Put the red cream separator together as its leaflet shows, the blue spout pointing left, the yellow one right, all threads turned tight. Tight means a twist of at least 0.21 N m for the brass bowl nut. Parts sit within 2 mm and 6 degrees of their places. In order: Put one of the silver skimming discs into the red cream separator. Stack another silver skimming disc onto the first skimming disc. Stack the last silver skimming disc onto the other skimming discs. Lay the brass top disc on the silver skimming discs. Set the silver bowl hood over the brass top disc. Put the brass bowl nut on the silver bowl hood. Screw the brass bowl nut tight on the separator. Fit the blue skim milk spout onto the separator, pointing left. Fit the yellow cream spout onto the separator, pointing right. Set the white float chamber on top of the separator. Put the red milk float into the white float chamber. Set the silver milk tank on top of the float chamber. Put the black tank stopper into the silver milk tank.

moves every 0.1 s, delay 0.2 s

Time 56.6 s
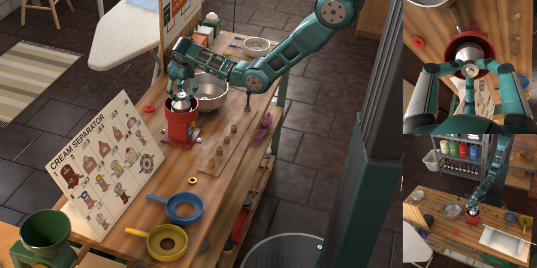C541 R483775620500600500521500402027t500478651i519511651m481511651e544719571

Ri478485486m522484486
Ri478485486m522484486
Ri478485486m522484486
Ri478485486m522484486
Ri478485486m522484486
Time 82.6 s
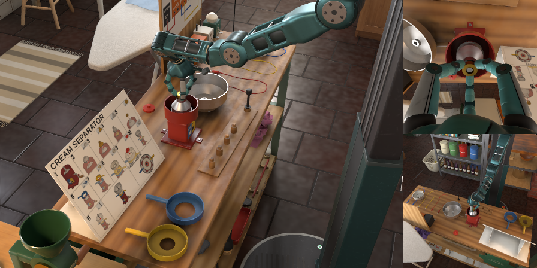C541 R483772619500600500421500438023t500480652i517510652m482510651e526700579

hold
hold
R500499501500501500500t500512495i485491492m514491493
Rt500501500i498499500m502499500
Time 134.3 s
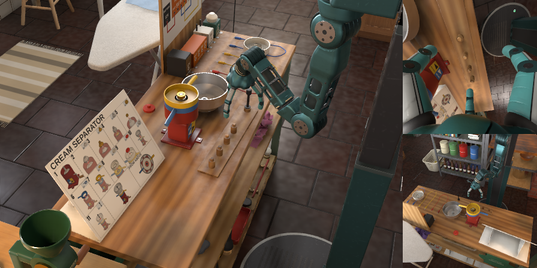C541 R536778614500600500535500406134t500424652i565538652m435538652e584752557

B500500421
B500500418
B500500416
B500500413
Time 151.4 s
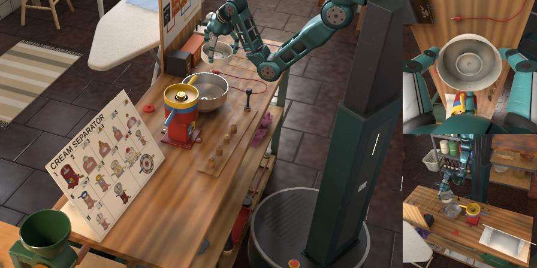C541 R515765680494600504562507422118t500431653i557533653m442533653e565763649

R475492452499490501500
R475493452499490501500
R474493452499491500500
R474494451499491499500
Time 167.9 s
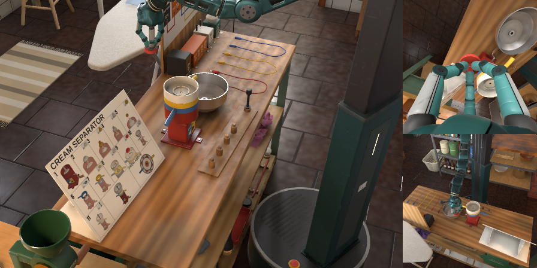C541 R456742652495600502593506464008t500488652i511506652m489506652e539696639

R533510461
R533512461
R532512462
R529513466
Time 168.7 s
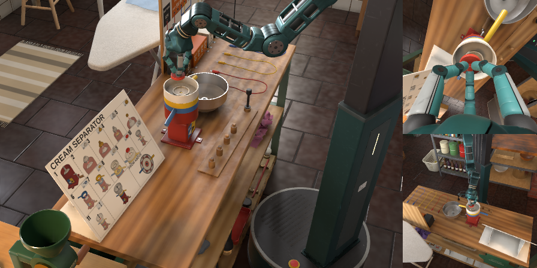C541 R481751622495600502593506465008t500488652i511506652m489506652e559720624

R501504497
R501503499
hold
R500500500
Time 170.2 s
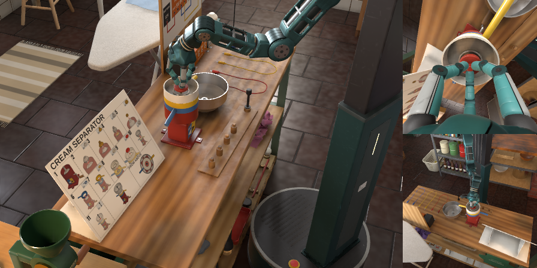C541 R483761620495600501593505464008t500488652i511506652m489506652e565723623

R500501500
hold
hold
hold
hold
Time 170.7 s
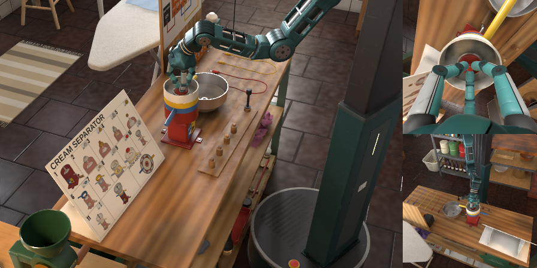C541 R483764620495600501593505464008t500488652i511506652m489506652e565724623

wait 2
Rt500506497i494496497m506496497
Rt500499500i499500500m501500500
Ri501500500m499500500
Rt500498500i501501500m499501500
Ri502501499m498501499
Rt500498499i502501499m498501499
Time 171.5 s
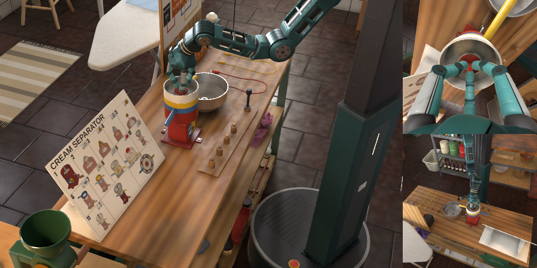C541 R483764620495600501593505464011t500486653i512507653m488507653e565724623

Rt500494500i505503500m495503500
Rm496502501
hold
hold
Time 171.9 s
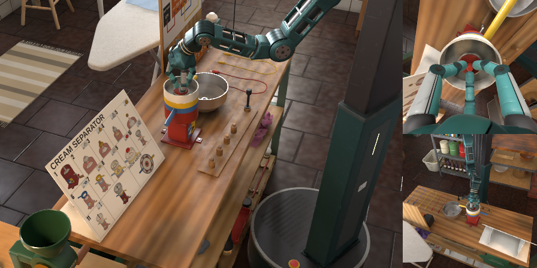C541 R483764620495600501593505464016t500484652i514508652m486508652e565724623

R500497500
R500493500
R500491500
hold
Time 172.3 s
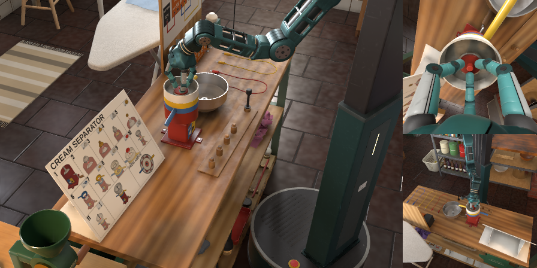C541 R483764620495600501593505464023t500480653i517510652m483510653e565724623

hold
hold
R500492503
R502484508500501500500
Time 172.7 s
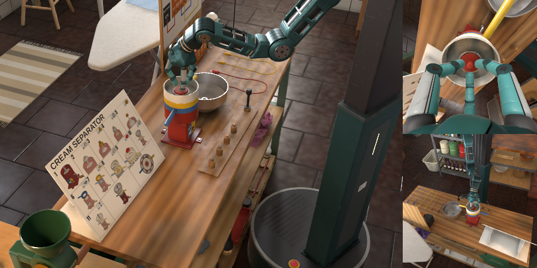C541 R483761620495600501593505464024t500480653i518510652m483510653e565723623

R509483522500502499500
R516490536500503499500
R519498546500503499500
R520504548500503499500t500498500i502501500m497502500
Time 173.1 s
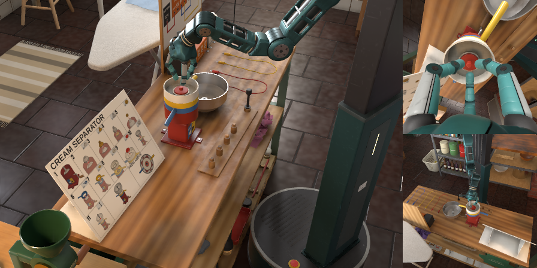C541 R484756624495600501593505463024t500480653i518510652m483510653e565723624

R520508549500503498500t500492500i507504500m493504500
R520512547500504498500t500487500i512507500m488507500
R519517546500504499500t500483500i515509500m485509500
R518521544500503499500t500482500i516509500m483510500
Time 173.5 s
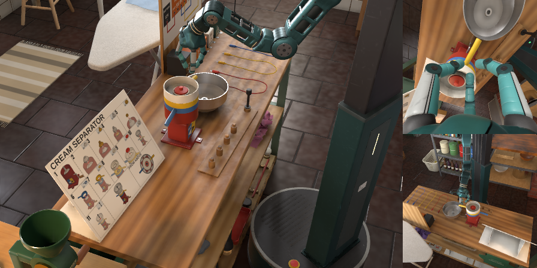C541 R493757643496600501591504459028t500477653i519511652m481511653e571727632

R516528540500503499500t500482500i517510500m483510500
R514535535500503499500t500482500i517510500m483510500
R511541528500504499500t500482500i517510500m483510500
R509545521500504499500t500482500i517510500m484510500
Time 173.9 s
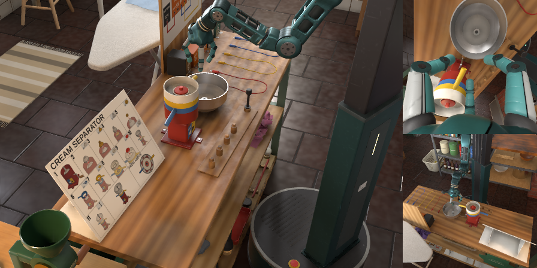C541 R500766662498600500589502455069t500456653i537521652m463521653e578730639

R506544513500503500500t500481500i516509500m484509500
R504540507501502500500t500482499i516509499m484509499
R502528503501502500500t500482499i516509499m484509499
R501517501t500489500
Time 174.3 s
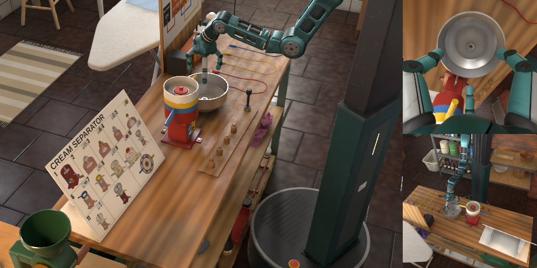C541 R504784671500600500587500450115t500434653i557533653m443533653e582732641

R499509501t500494500
R500505500t500498500m498501500
R500502500i500500501
hold
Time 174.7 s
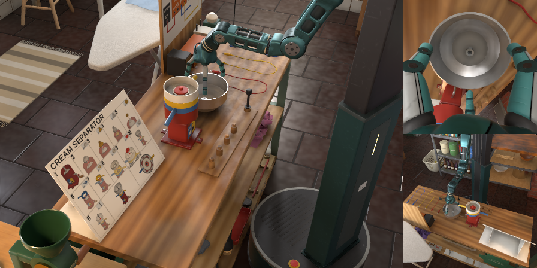C541 R505793672500600500586500449148t500416653i573542652m428542652e582732641

R500500500
hold
hold
Rt500499499i501501499m499501499
Rt500493496i507504496m493504496
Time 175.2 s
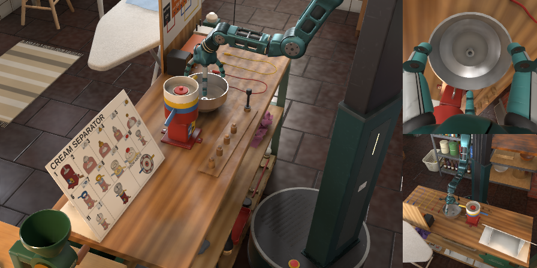C541 R505793672500600500586500449148t500415652i573542653m427542652e582732641

Rt500483490i515509491m486508491
Rt500478485i519511486m481511487
Rt500483487i516509488m484509488
hold
Ri505503496
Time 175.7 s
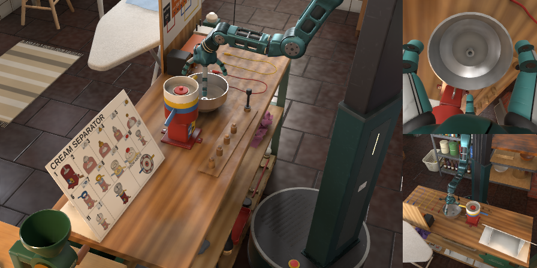C541 R505793672500600500586500449148t500401644i585549646m416549645e582732641

hold
hold
R501510499
R501520499
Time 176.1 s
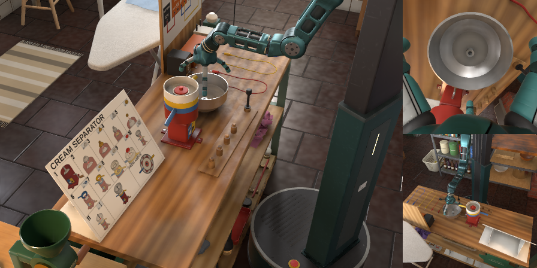C541 R505793672500600500586500449148t500391635i595555638m406554638e582732641

R500523499
R499519500
R500513500
R500507500
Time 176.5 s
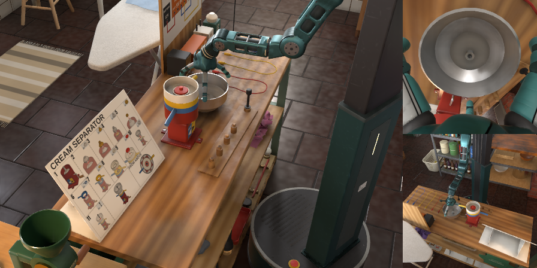C541 R505801672500600500586500449148t500391635i595555637m406554638e581732641

R500503500
hold
hold
Rt500505504i497498501m503498501
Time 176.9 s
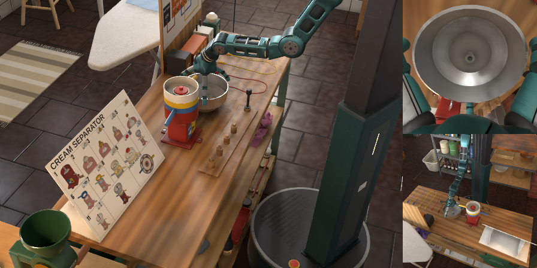C541 R505804672500600500586500449148t500391635i595555637m406554638e581731641

Rt500511509i492495505m508495506
Rt500513510i489494507m511494508
Rt500501501i499500501m501499501
Rt500505501i490494506m511494506
Rt500514505i479488511m523487511
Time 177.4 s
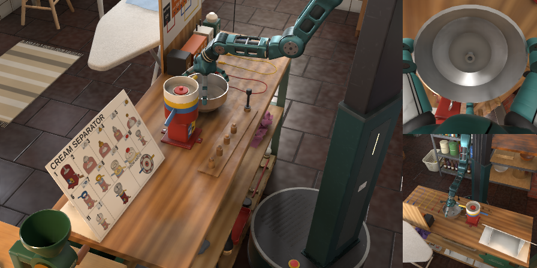C541 R505803672500600500586500449148t500399642i590552640m410552641e581731641

Rt500521508i469482514m532482513
Rt500520508
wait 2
R503491503500501500500
R507480506500502501500
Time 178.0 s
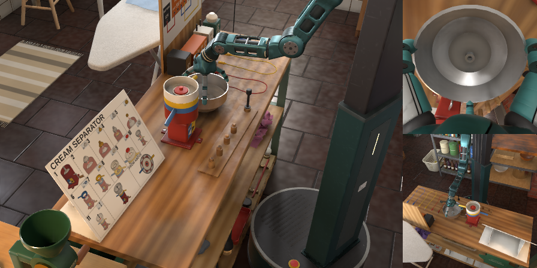C541 R505803671500600500586500449148t500400641i588551641m412551641e581731641

R512465512500504501500
R519454514500505501500
R519446514500505501500
R517445510500504500500
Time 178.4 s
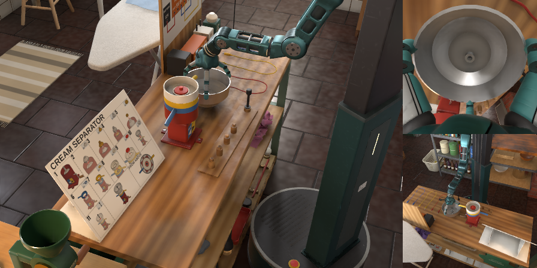C541 R508796674500600500584500446148t500400641i588551641m412551641e584733641

R511444504
R504444495
R495445484500499499500
R488450475499497499500t500520508i472484512
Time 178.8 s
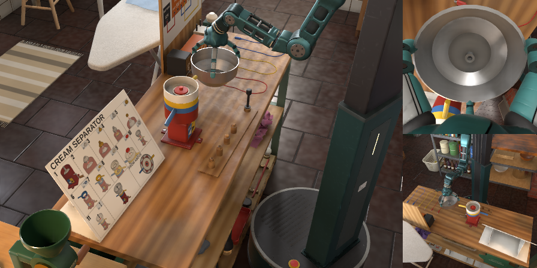C541 R515774678499600500581501441148t500400641i588551641m412551641e588734641

R482456467499497500500
R479461461499497500500
R477466456
R476470454500498501500
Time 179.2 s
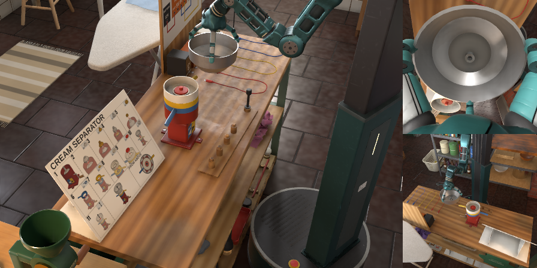C541 R511753669499600500583501444148t500401641i588551641m412551641e579731641

R475476453
R474481452
R472488451500498499500
R471494452500497499500
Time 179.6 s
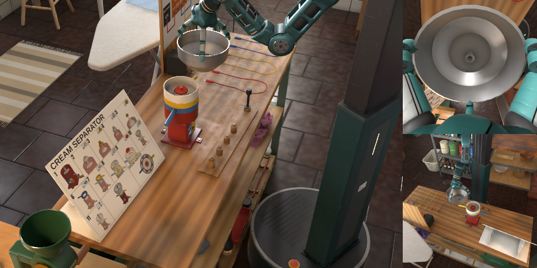C541 R501741650498600500584502446148t500401641i588551641m412551641e568726635

R471500454500498499500
R474504457
R482505468500499500500
R489503480
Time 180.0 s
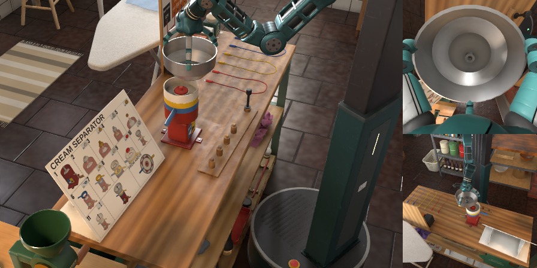C541 R489739630500600500585500448148t500401641i588551641m412551641e558719626

R495501491
R498500496
R499499499i473485512
hold
